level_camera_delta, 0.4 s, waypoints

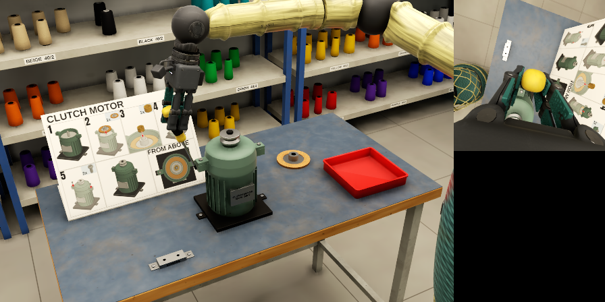R -144 564 1093, -23 97 -11, -43 1 91, 31. Base. Camera 882, -2 52 86, 100 3 0

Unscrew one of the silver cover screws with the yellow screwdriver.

R529493514510500480469 B500500500
